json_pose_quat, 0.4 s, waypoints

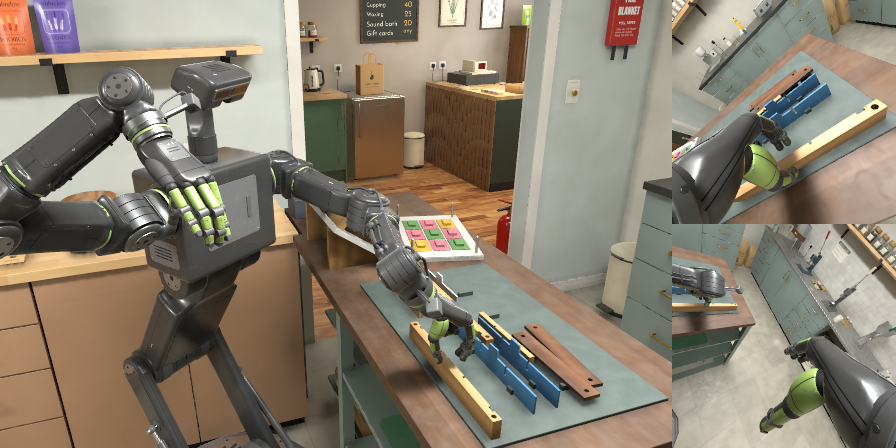R 360 -300 396, 0 1 -100, 100 0 0, 96, tips 15 -12 123, 21 106 124, 4 106 125, -13 107 122, -28 104 102. L 635 44 73, 0 0 -100, -58 -81 0, 32, tips 15 -23 125, 23 -71 126, 6 -71 125, -10 -40 67, -21 -39 60. Base. Camera 989 -770 687, -57 74 -36, 80 60 -3
{"right": {"position": [0.360, -0.300, 0.396], "rotation": [0.003, -0.707, -0.707, -0.001], "gripper": 0.096, "thumb": [0.015, -0.012, 0.123], "index": [0.021, 0.106, 0.124], "middle": [0.004, 0.106, 0.125], "ring": [-0.013, 0.107, 0.122], "little": [-0.028, 0.104, 0.102]}, "left": {"position": [0.635, 0.044, 0.073], "rotation": [0.001, -0.952, 0.307, -0.001], "gripper": 0.032, "thumb": [0.015, -0.023, 0.125], "index": [0.023, -0.071, 0.126], "middle": [0.006, -0.071, 0.125], "ring": [-0.010, -0.040, 0.067], "little": [-0.021, -0.039, 0.060]}, "base": [0.000, 0.000, 0.000]}

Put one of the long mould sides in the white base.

{"right": {"rotation": [0.001, -0.707, -0.707, 0.000]}, "left": {"position": [0.634, 0.047, 0.072], "rotation": [0.001, -0.951, 0.309, 0.000], "gripper": 0.033, "little": [-0.022, -0.039, 0.059]}}
